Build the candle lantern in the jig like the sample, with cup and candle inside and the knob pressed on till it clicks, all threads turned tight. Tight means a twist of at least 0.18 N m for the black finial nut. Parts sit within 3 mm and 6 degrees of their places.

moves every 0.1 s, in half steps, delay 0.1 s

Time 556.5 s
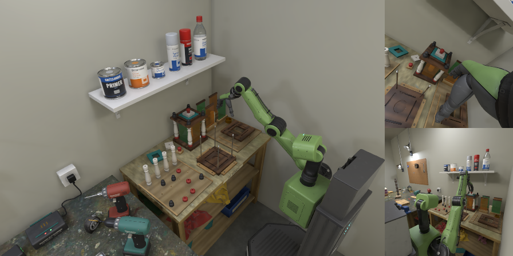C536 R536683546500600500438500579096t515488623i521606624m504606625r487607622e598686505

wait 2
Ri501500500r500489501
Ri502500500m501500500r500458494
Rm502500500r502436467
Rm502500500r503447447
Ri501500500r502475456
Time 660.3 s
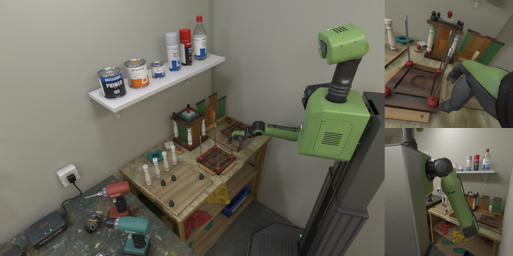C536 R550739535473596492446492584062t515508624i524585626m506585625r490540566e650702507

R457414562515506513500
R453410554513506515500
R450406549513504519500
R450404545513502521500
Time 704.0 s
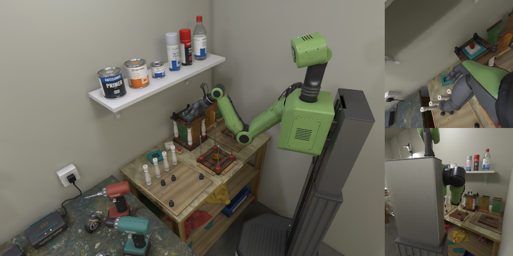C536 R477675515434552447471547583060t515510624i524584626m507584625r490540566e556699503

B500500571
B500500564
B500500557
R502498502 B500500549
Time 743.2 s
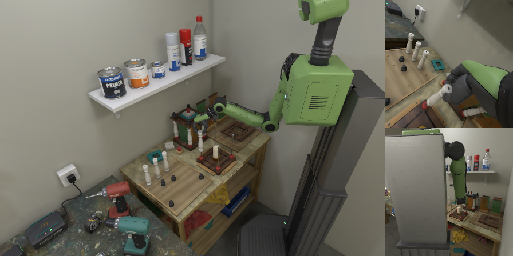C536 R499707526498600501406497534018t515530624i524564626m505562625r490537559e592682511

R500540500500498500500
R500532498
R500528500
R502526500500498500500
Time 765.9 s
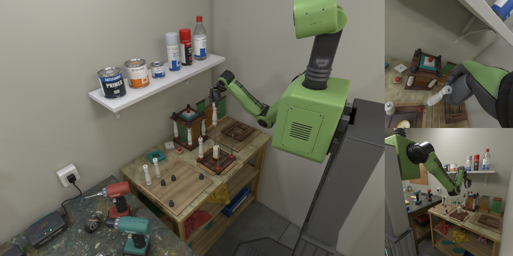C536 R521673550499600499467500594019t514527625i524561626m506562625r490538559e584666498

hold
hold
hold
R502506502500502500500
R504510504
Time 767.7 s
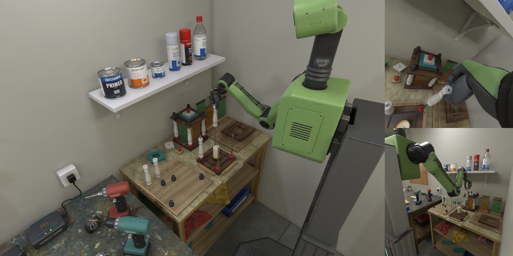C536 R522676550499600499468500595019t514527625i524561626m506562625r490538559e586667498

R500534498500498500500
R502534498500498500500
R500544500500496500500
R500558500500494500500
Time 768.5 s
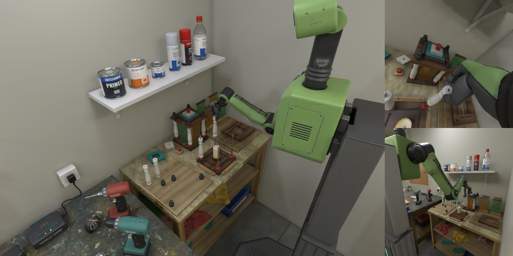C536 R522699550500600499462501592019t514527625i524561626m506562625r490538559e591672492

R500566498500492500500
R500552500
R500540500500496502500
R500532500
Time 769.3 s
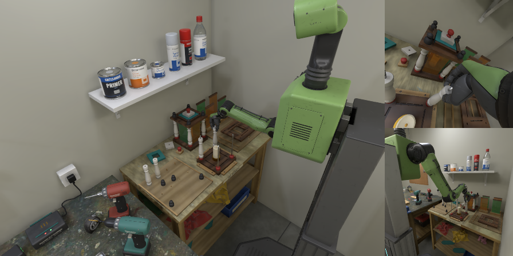C536 R522718550500600499456501590019t514528625i524561626m506562625r490538559e594675487

hold
Rt502512497i499493498m500495498
Rt500504499i500498499m500498499
Rt500499500i500501500m500501500
Rt500498500i500502500m500502500
Rt500497500i500503500m500503500
Rt500496500i500504500m500504500
Rt500494500i500510500m500508500r500501503
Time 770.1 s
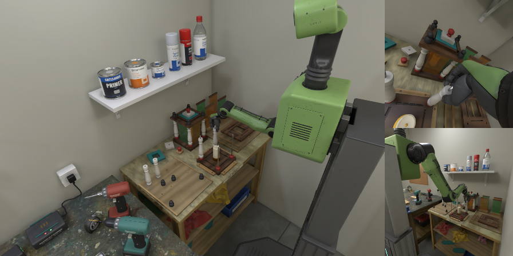C536 R522718550499600499456501590023t514525625i524563626m506564625r490538559e594675487

Rt501497500r500501505
Ri500506500
Rr500501504
Rt500501500r500501503
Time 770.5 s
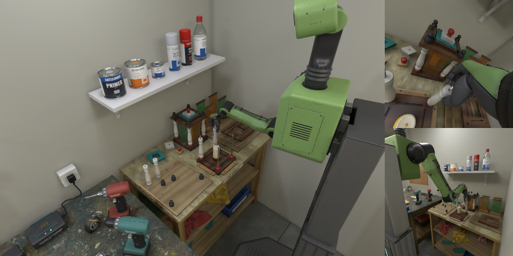C536 R522718550499600499456501590036t515521625i524572626m506572625r490539563e594675487

hold
hold
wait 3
R500486500t500497500i499503500m500503500
R500472500
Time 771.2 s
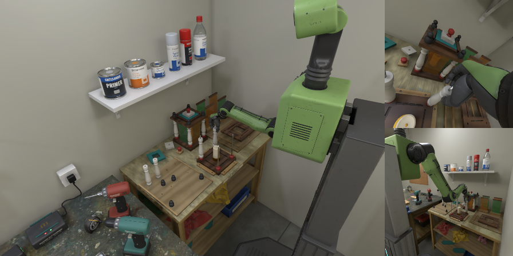C536 R522718550499600499456501590036t515522625i524572626m506572625r490540566e594675487

R500462500502502500500
R498456500500504500500
R490444504500504502500
R477436511502504506500
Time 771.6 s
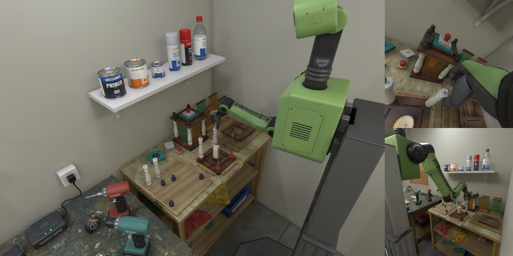C536 R521711550499600500457500590041t515519625i523575626m506575625r490540566e594674488

R447446523505504516500
R422462534505502522500
R408476537505498526500
R410482533505498526500
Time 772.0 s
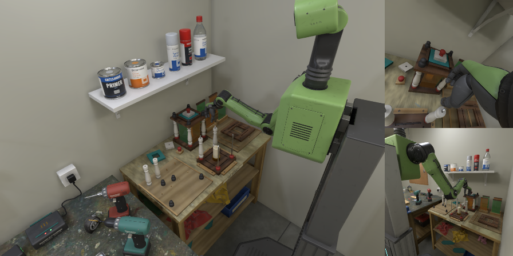C536 R511699555489599502459494591041t515519625i523575626m506575625r490540566e586671491

R429486524505498520500
R453488514505498516500
R476494507
hold
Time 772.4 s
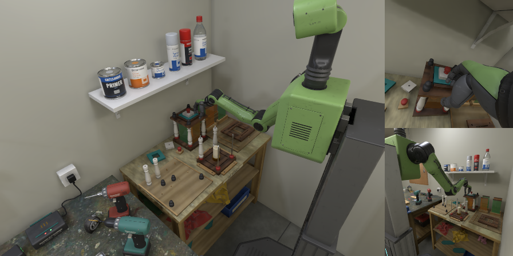C536 R495696560475597505459485590041t515519625i523575626m506575625r490540566e576667493

hold
hold
B500500503
B500500513
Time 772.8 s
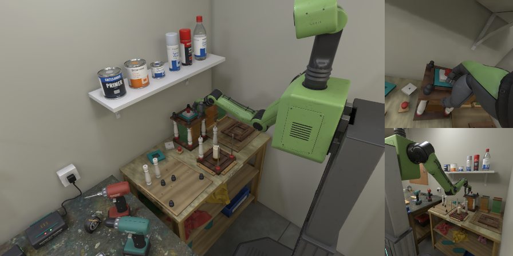C536 R494696561474596506459484590041t515519625i523575626m506575625r490540566e576667493

B500500529
R496498498 B500500544
B500500557
R496500496 B500500566
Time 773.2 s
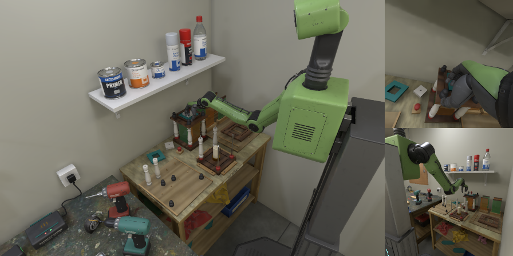C536 R480696551473596503451484586041t515519625i523575626m506575625r490540566e569667491

R498500498500500500500 B500500572
B500500575
B500500575
B500500571
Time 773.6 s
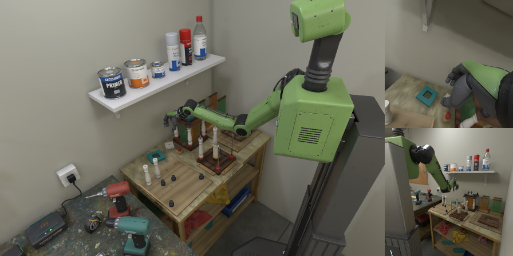C536 R451696523473596497434484574041t515519625i523575626m506575625r490540566e552667484

B500500564
B500500554
R502500500 B500500541
B500500527
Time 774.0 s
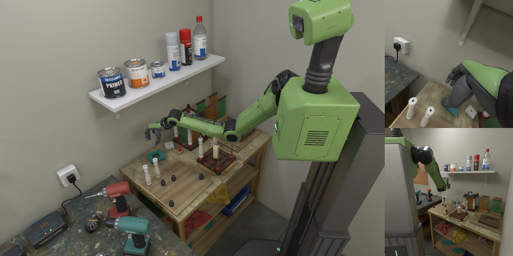C536 R431696493474596492421484560041t515519625i523575626m506575625r490540566e535667473

R502500502 B500500512
R502500504
hold
hold
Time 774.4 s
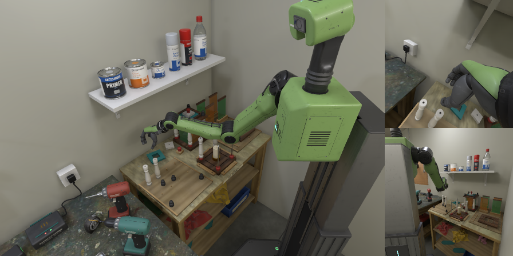C536 R430696490474596492420484558041t515519625i523575626m506575625r490540566e534667471

hold
hold
R502518504498502496500
R504542508496506492500
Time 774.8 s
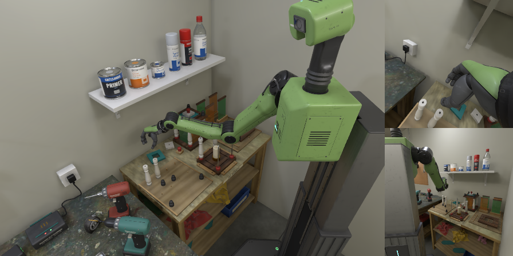C536 R430696490474596492420484558041t515519625i523575626m506575625r490540566e534667472

R509568512491510488500
R513584511489512485500
R515578511489512487500
R514556507494508490500
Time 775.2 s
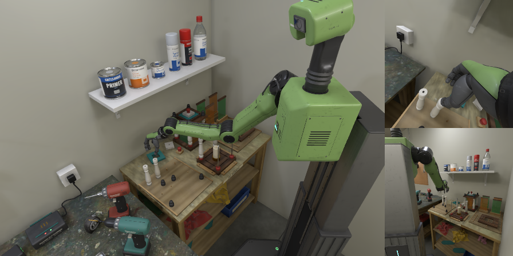C536 R432711492483598487424495564041t515519625i523575626m506575625r490540566e533666471

R508528504
R504508502498502498500
hold
R500500500500500500500
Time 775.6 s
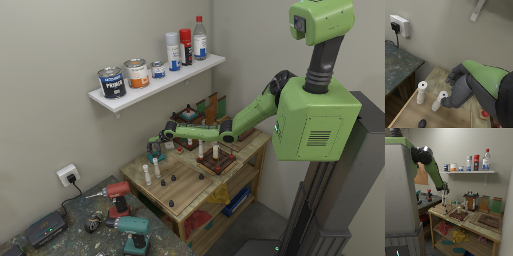C536 R434717493485598485426499567041t515519625i523575626m506575625r490540566e532666471

hold
R500500500
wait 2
R500514500
R502528500500498500500
R502536500
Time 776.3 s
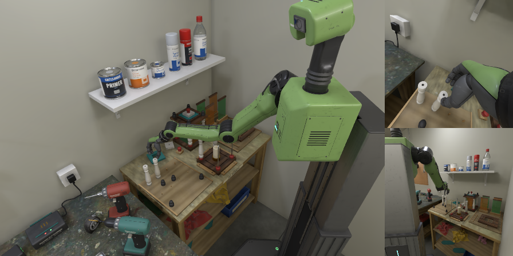C536 R434718493485598485425499567041t515519625i523575626m506575625r490540566e532665471

R500536500500498500500
R500530500500498500500
R500524500
R502514502
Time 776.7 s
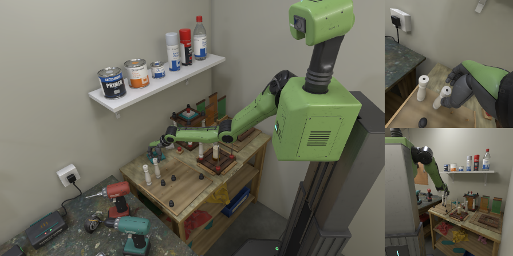C536 R434725493486598484424499565041t515519625i523575626m506575625r490540566e531665470

hold
hold
hold
Rt500506500i500494500m500496500
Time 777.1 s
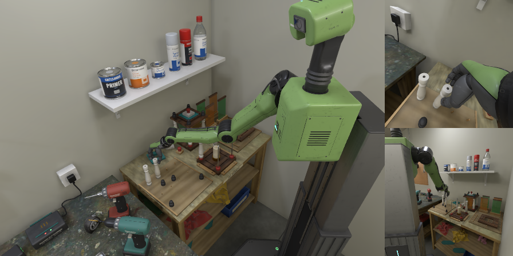C536 R434727493486598484424499565041t515519625i523575626m506575625r490540566e531665470

Rt500507500m500495500
Ri500494500m500495500
Rt500506500i500493500m500495500
Rt500505500i500493500m500495500
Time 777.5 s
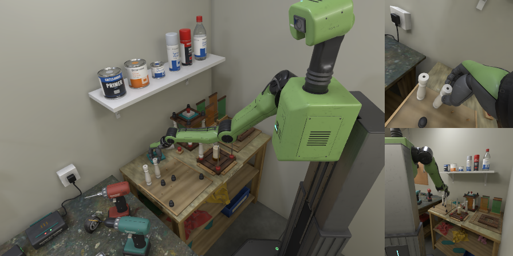C536 R434727493486598484424499565029t515525625i523569626m506570625r490540566e531665470

Rt500505500i500493500m500495500
Rt500500499i500498499m500495500
Rm500495500
Rm500495500
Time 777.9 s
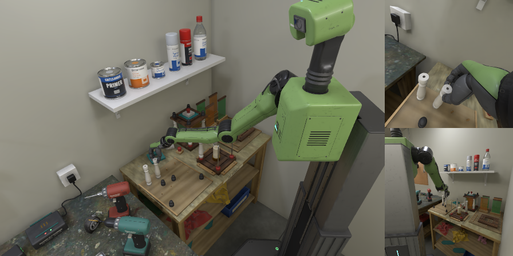C536 R434727493486598484424499565022t515527624i524564626m506563625r490540566e531665470

Rm500495500
Rm500500499
Rt501508498i500497499m500498498r500501499
Rt501511498i500495499m500497498r500500497
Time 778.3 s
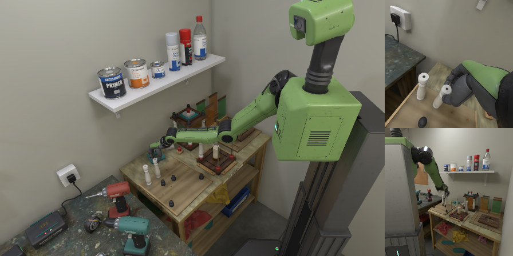C536 R434727493486598484424499565021t515527624i523564625m506561625r490540566e531665470

Rt501508498i500497499m500497499
Rt500508498i499495499m500496499r500500497
Rt501509498i499494498r500500497
Rt501511497i499493498m500495498
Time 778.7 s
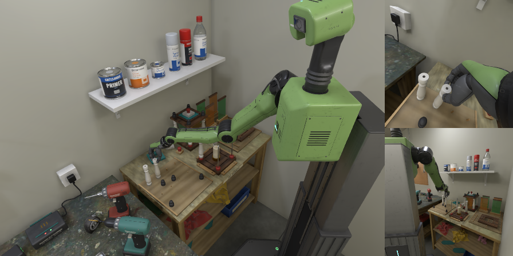C536 R434727493486598484424499565018t515529624i524564625m506560625r490540562e531665470

Rt501512497i499493498m500495498r500500497
Rm500494498r500501497
Rr500498498
Ri499493498
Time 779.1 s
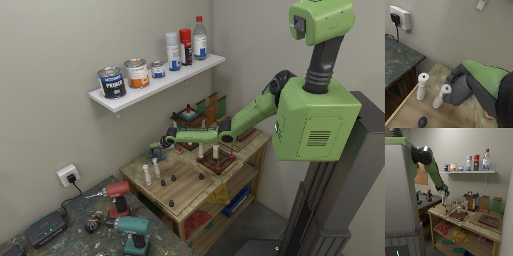C536 R434727493486598484424499565018t515529624i524563625m506560625r490541559e531665470

Rt501513497
Rr500499500
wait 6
R500490498
R500480498
R500468500500502500500
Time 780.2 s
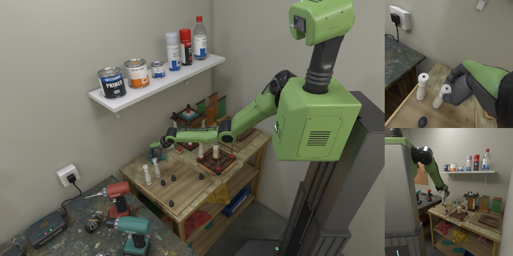C536 R434726493486598484424499565017t515529624i524563625m506560625r490538559e531665470

R500462500
R498462498500502500500
R500468498
R500482498
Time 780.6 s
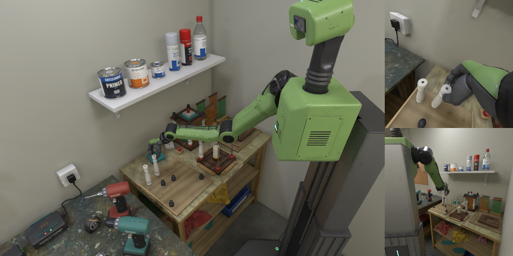C536 R434719493486598485425499566017t515529624i524563625m506560625r490538559e532666471

R500494500
hold
hold
R503484484500498500500
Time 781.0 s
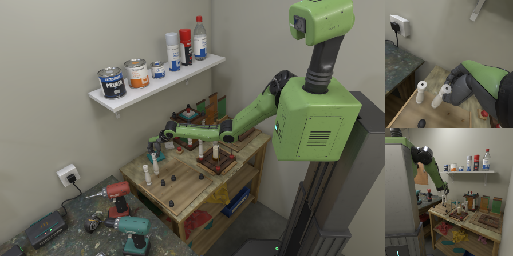C536 R434717493486598485425499567017t515529624i524563625m506560625r490538559e532666471

R508466466500494500500
R521446445502488500500
R533430430502486500500
R544420426502484500500
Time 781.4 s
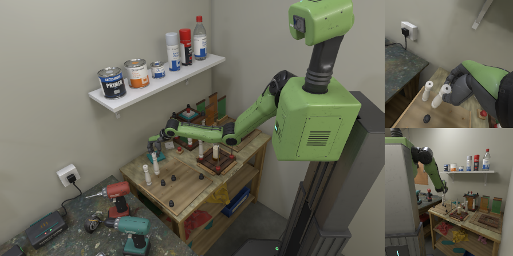C536 R437708485487598485422499562017t515529624i524563625m506560625r490538559e535668469

R554420425502484500500
R565422429500486500500
R573424432500486500500
R581428438500486500500
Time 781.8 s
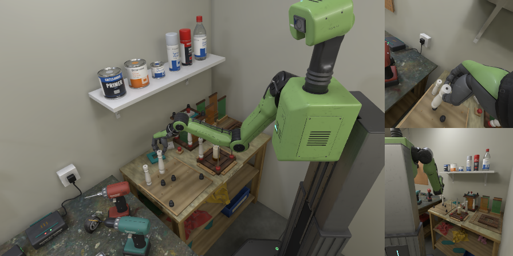C536 R449691471487598485416497554017t515529624i524563625m506560625r490538559e543674465

R585432444500488500500
R589438447500488500500
R590444455500490500500
R574458466500492500500
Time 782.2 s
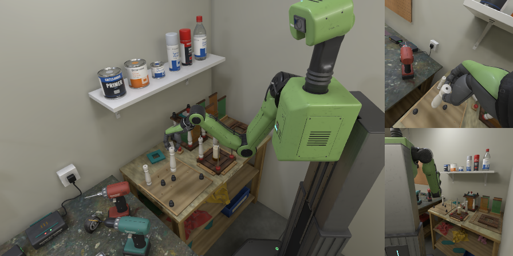C536 R467678460488598484411496546017t515529624i524563625m506560625r490538559e551678460

R553472475500494500500
R527486487
hold
hold
